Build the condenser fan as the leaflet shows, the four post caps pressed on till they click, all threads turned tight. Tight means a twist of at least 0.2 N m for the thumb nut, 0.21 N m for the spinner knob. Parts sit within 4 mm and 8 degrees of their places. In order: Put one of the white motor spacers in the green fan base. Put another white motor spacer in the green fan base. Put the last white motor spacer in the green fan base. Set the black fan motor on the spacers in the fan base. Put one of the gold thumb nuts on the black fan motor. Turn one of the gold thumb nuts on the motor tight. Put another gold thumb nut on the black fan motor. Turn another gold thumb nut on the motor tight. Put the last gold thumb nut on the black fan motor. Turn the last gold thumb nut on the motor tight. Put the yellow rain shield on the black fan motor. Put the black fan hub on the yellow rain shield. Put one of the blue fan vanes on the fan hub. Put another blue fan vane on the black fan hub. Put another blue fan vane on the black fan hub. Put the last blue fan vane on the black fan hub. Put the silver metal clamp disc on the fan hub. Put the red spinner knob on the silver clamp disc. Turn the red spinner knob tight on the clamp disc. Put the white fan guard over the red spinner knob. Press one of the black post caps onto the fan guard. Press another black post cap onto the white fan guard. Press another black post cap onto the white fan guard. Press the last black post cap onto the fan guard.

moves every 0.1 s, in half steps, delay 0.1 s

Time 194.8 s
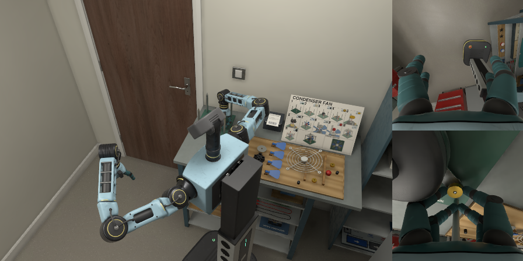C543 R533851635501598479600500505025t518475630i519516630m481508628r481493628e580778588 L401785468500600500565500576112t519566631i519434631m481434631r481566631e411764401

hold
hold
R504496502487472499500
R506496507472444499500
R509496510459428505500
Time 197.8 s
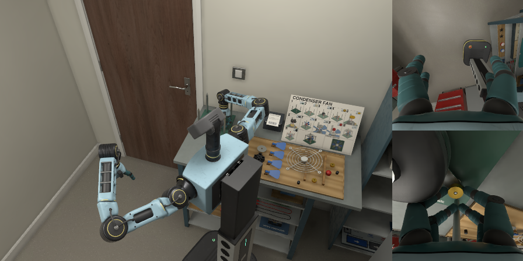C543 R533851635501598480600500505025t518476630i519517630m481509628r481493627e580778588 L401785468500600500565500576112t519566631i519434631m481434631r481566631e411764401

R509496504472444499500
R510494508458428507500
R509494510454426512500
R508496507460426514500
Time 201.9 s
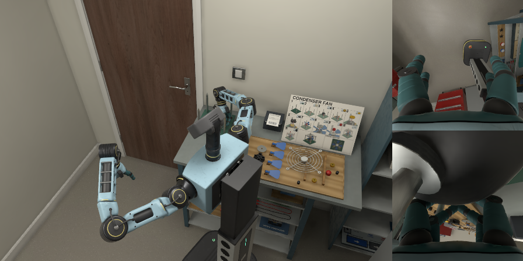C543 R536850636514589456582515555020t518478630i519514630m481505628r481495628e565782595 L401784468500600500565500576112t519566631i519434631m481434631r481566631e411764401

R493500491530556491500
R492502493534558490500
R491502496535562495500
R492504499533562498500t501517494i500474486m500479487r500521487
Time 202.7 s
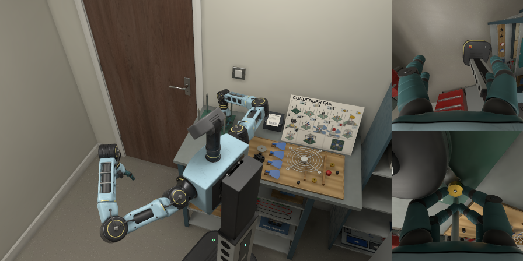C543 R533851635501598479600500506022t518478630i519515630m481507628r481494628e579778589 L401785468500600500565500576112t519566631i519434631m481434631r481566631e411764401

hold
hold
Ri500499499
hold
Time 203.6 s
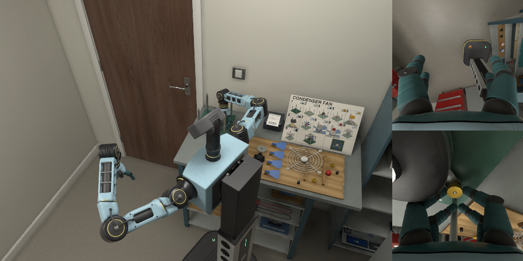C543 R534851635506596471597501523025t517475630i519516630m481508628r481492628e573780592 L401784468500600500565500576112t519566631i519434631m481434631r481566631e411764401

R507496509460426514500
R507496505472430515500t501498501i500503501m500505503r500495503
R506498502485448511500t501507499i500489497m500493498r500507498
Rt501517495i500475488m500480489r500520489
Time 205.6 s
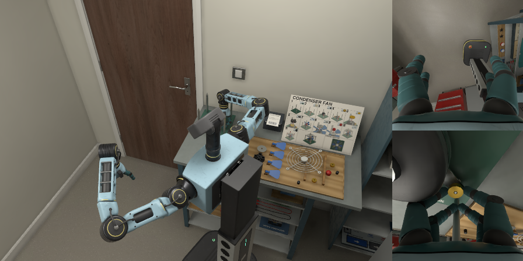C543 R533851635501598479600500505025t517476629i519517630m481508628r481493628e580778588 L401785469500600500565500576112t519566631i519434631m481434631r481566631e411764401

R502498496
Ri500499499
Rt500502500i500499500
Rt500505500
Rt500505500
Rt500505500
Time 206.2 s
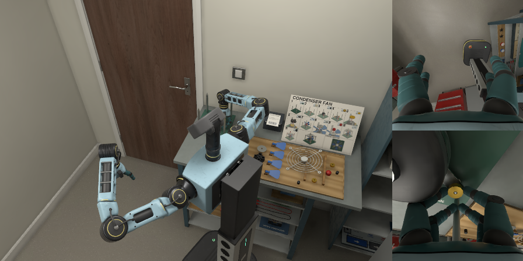C543 R533851635501598479600500505022t517479630i519517630m481509628r481492628e580778588 L401785468500600500565500576112t519566631i519434631m481434631r481566631e411764401

Ri500500499m500501500r500499500
R503500499
Rt500504499
hold
R503500499i500499500
Rt500504498
hold
Rt500505498
Ri500498500
hold
hold
hold
Rt500505499
hold
Rt500506499
Ri500498499
hold
hold
hold
Rt500506498i500497499
hold
hold
hold
hold
hold
hold
Ri500496499
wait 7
Ri500496499
hold
hold
Rt501507497
hold
hold
hold
Ri500495499
Rt500507498
Rt499507498
hold
hold
hold
hold
hold
Rt500507499
R506498500494486500500
R509496504481458499500i500495498
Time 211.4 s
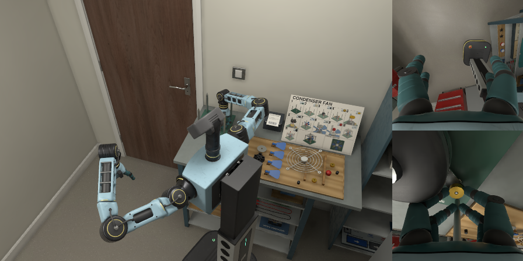C543 R533851635501598479600500505021t517480630i519517630m481509628r481492628e579778589 L401785468500600500565500576112t519566631i519434631m481434631r481566631e411764401

R510496506467436502500
R511496509456426508500t501508498e417520540
R511496509454426512500
R512496507464426513500t500508497i500495498
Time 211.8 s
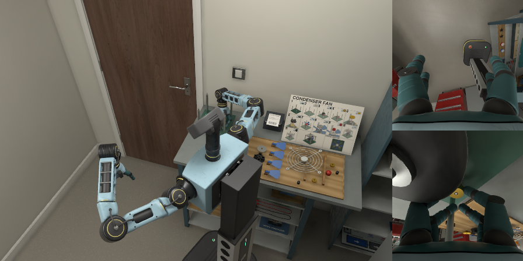C543 R534851636508593463593507537021t518480630i519517630m481509628r481491628e568781594 L401785468500600500565500576112t519566631i519434631m481434631r481566631e411764401

R512496503478438512500t501504499i500496499m500500501r500500501
R512496498490460509500t500512496i500483493m500487494r500513494
Rt500520492i500471485m500475485r500525485
Rt499523490i500468482m500473482r500527482
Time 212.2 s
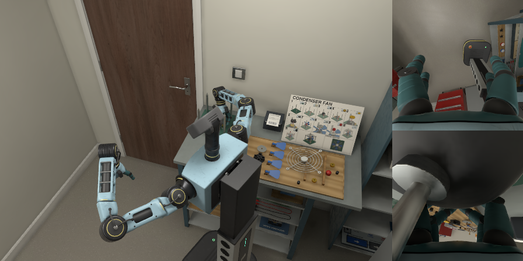C543 R535850637515588455576519562020t520480630i519516629m481507627r481494627e562782596 L401785468500600500565500576112t519566631i519434631m481434631r481566631e411764400

R507496492502506496500
R505496489505526493500m500476484r500524484
R503496486513542490500i501470483
R502498486522552489500i501470483
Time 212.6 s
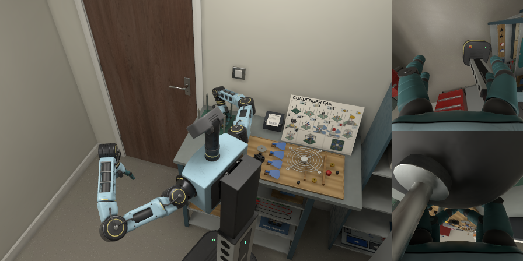C543 R535850637514589456580516557017t520481630i519514629m481506627r481496627e564782595 L401785469500600500565500576112t519566631i519434631m481434631r481566631e412764400

R502498486523546490500
R503498486516530493500
Ri501471483
Ri501471483
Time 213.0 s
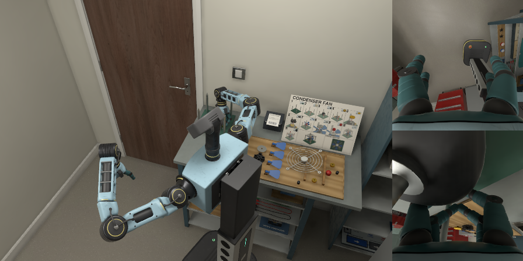C543 R534851637509593463592507539016t519481629i519513629m481506627r481496627e570781593 L401784469500600500565500576112t519566631i519434631m481434631r481566631e411764400

R506496490t500522490i501471483
Ri502471483
Ri502471483
Ri502471483
Ri502471483
Ri502471483
Ri502471483
Ri502471483
R506496490503504499500i502471483
R505498487510520496500i502471483
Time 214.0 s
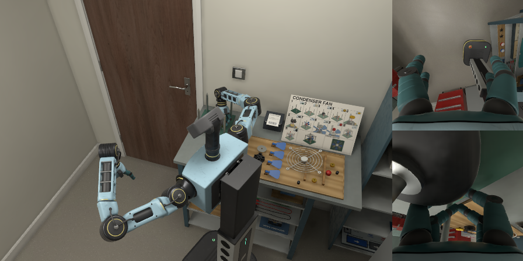C543 R534851637508593464592506538016t519481629i519513629m481506627r481496627e570781593 L401785469500600500565500576112t519566631i519434631m481434631r481566631e412764400

R502498484521538496500i502471483
R500500483528552494500i502471483
R500500483528556496500i502471483
R500498483518544499500t500521491i502471483
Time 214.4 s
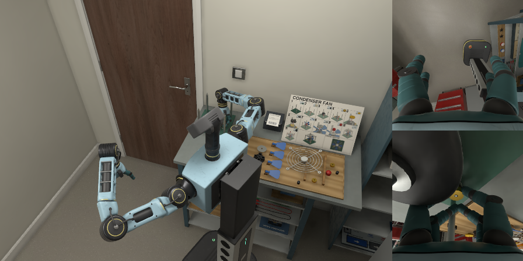C543 R533851636504597476599500517016t518481629i519513629m481506627r481496627e577779590 L401785469500600500565500576112t519566631i519434631m481434631r481566631e412764400

R503498486i502471483
Ri502471483
R505496489498510499500i502470483
Ri502470483
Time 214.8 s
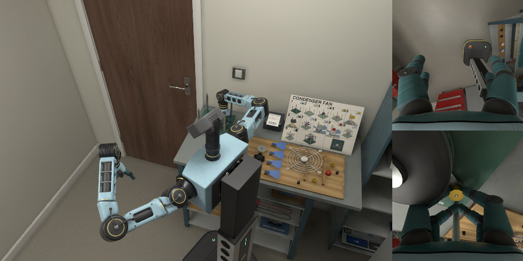C543 R533852636502598481600500509016t518481629i519514629m481506627r481496627e580778588 L401785469500600500565500576112t519566631i519434631m481434631r481566631e411764400

Ri502470483
Ri502470482
Ri502470482
Ri502470482
Ri502470482
Ri502470482
Ri502470482
Rt500511496i501484493m500487493r500513493
Rt500499500i500499500m500501500r500501500
Rt500498500i500502500m500502500r500498500
Rt500497500i500503500m500503500r500497500
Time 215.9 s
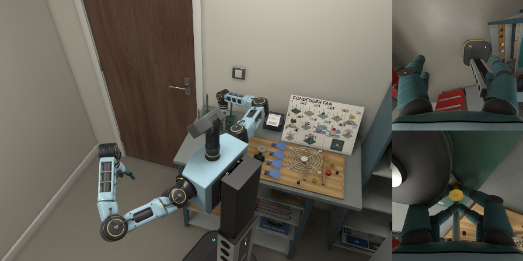C543 R533851636502598481600499507021t518479629i519515630m481507628r481495628e580778588 L401784468500600500565500576112t519566631i519434631m481434631r481566631e411764400

hold
R501500498
R500496500t500502500
R501486498
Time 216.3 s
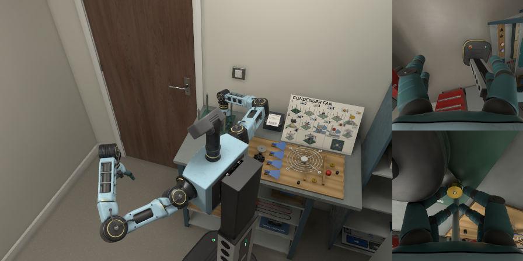C543 R534851635502598479600499505025t518476629i519517629m481509627r481492627e579778588 L401785468500600500565500576112t519566631i519434631m481434631r481566631e411764401

R501476498
R501470498t500502499
R501472498
Rt500501500i500502500m500507501r500493501
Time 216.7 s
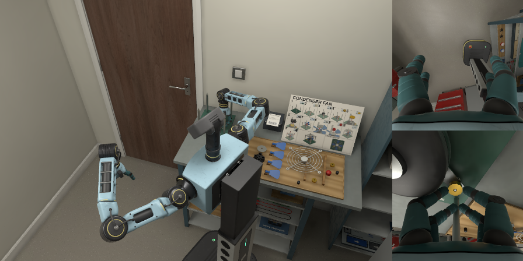C543 R533848635501598480600500505024t518478629i519517629m481509627r481492627e580777588 L401785468500600500565500576112t519566631i519434631m481434631r481566631e411764401

Rt500501501i500504501m500510502r500488502
Rt500500502i500505502m500511503r500488503
Rt501499501i500504501m500508502r500490502
Rt501499501i500503501m500506502r500494502
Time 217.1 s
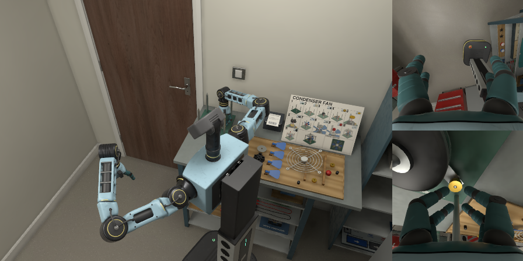C543 R533846635501598479600499505026t518478630i519521631m481518630r481482630e580777588 L401785468500600500565500576112t519566631i519434631m481434631r481566631e411764401

R501494498
R501476498r500498501
R501452498
R501422498
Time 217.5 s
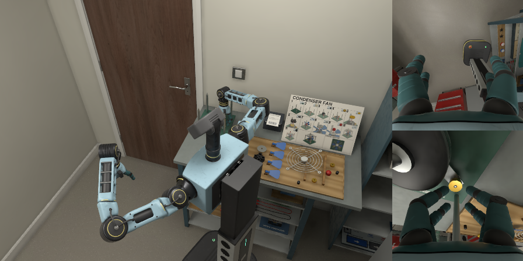C543 R533844635501598479600499505029t519477631i519523631m481522631r481478631e581777588 L401785468500600500565500576112t519566631i519434631m481434631r481566631e411764401

R501402498
R502390496499500502500
R501384498
R501378498t500499500
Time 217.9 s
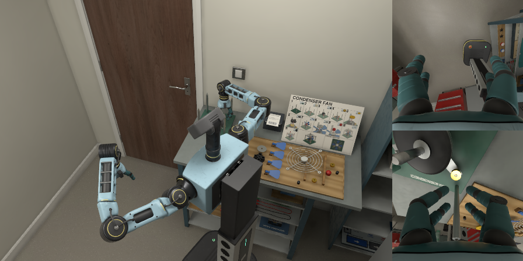C543 R533829635501598480600500505029t519477631i519523631m481523631r481477631e582775587 L401785468500600500565500576112t519566631i519434631m481434631r481566631e411764401

R501376498
R501402498
R502432496
R502458496
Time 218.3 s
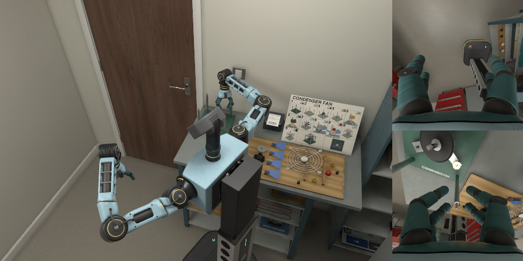C543 R533811635500598480600501505030t519477631i519523631m481523631r481477631e580774588 L401785468500600500565500576112t519566631i519434631m481434631r481566631e411764401

R501470498
R499474497e491492505
R497474497e491492505
R499472497
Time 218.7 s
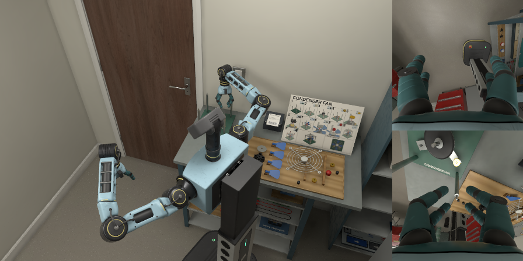C543 R533805635500598479600501505030t519477631i519523631m481523631r481477631e579773589 L401784468500600500565500576112t519566631i519434631m481434631r481566631e411764401

R501472498
R501472498e499466497 Le501500498
R503472499e498462495
R503470497e496462498
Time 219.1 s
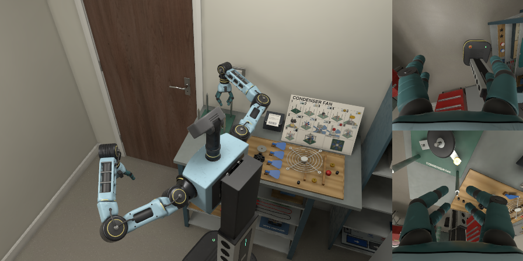C543 R533802635500598479600501505030t519477631i519523631m481523631r481477631e578770589 L401785468500600500565500576112t519566631i519434631m481434631r481566631e411764400

R507464499e497462497
R507450499e496454494
R503446499e491452494
R501456498e491460496
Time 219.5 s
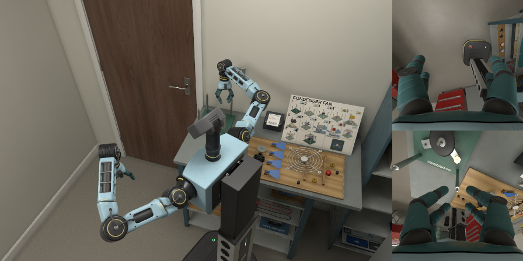C543 R533796635500598479600501505030t519477631i519523631m481523631r481477631e578763588 L401784468500600500565500576112t519566631i519434631m481434631r481566631e411764401

R501476498
hold
hold
hold
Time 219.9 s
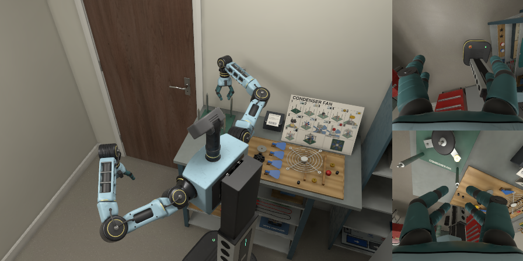C543 R533792635501598479600500505030t519477631i519523631m481523631r481477631e577760588 L401785468500600500565500576112t519566631i519434631m481434631r481566631e411764401

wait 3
R495502496498502504500
R488510493495504507500
R477518486492508510500
R467526480486512514500
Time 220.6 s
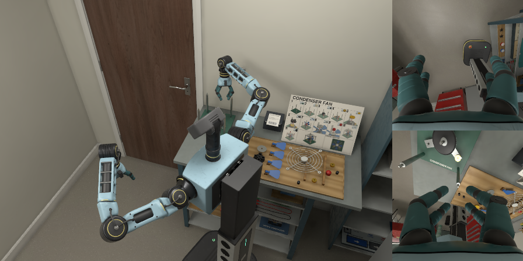C543 R532793635498597478600503503030t519477631i519523631m481523631r481477631e577761588 L401785468500600500565500576112t519566631i519434631m481434631r481566631e411764401

R457532474480518518500
R448536468474522522500e500524504
R442538463466528525500e500532506
R436538456459536526500e502536505
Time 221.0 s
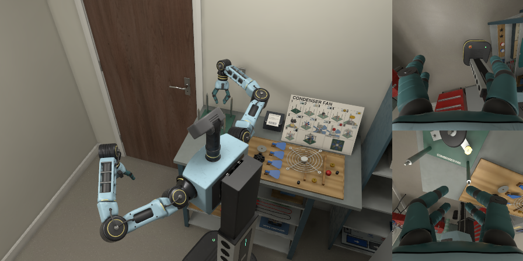C543 R524798631486594467599512493030t519476631i519523631m481523631r481477631e577764589 L401784468500600500565500576112t519566631i519434631m481434631r481566631e411764401

R435534454452544528500e508538501
R433528453443550529500e512538498
R436518456434558529500e515538495
R440506462424564527500e521538491
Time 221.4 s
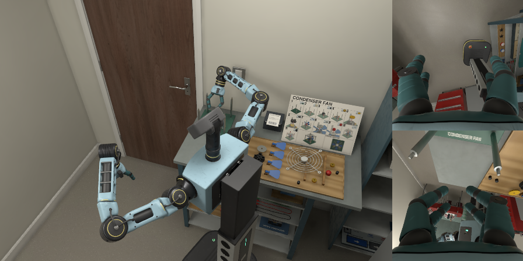C543 R512803623463578449591520465030t519476631i519523631m481523631r481477631e578770589 L401784468500600500565500576112t519566631i519434631m481434631r481566631e411764401

R448492474415572524500
R457482489406576520500
R473470508396580516500e535534478
R487462531389582513500
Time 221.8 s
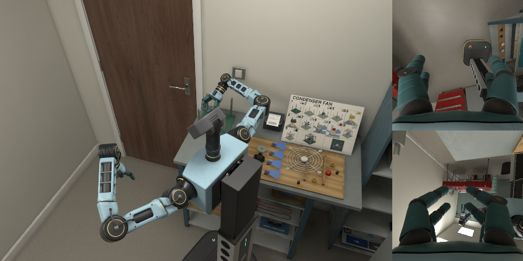C543 R503802619433544441567503426030t519476631i519523631m481523631r481477631e582776587 L401784468500600500565500576112t519566631i519434631m481434631r481566631e411764401

R506454554381584512500
R525452577374584511500
R547452597372582512500e547516459
R568462608372576512500e538446466 Le501500503
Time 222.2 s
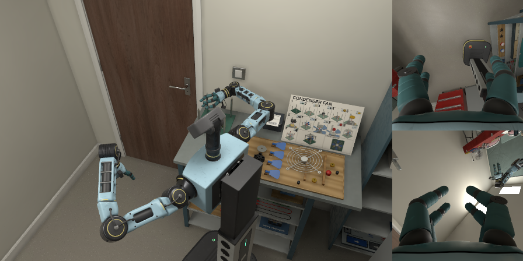C543 R503794629407506463529451418030t519476631i519523631m481523631r481477631e589782580 L401785468500600500565500576112t519566631i519434631m481434631r481566631e411763400

R592482602377568510500e534422469 Le499502502
R612510585384560504500e527408470
R634538559393550493500e526408463
R648556517411536481500e516402466
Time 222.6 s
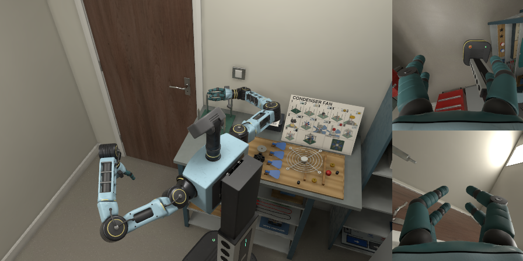C543 R517792644401490500509410457030t519476631i519523631m481523631r481477631e595771575 L401785468500600500565500576112t519566631i519434631m481434631r481566631e411764401

R651562475433518473500e504402469
R645554447447506465500e489400478
R632536435455500462500e473398487
R617516431456496460500e458400496
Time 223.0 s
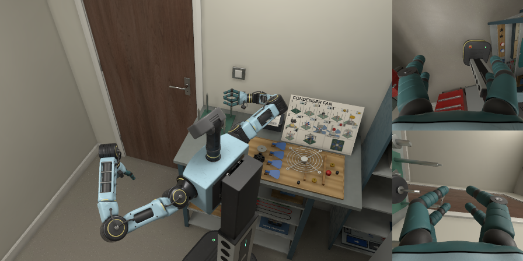C543 R541802642401508512491401495030t519476631i519523631m481523631r481477631e595754570 L401784468500600500565500576112t519566631i519434631m481434631r481566631e411764401

R601498431456492458500e442404504
R591486429455492458500e428410512
R599484417445496449500e416414515
R633484390428510434500e406414509
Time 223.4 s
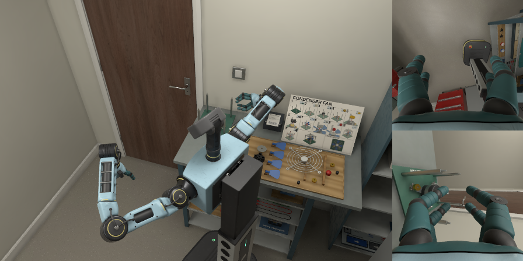C543 R559804631406533505468407519030t519476631i519523631m481523631r481477631e584739571 L401785468500600500565500576112t519566631i519434631m481434631r481566631e411764401

R674482366420528420500e410420498
R697476356429544415500e425434489
R704472361450548417500
R700472374470542421500
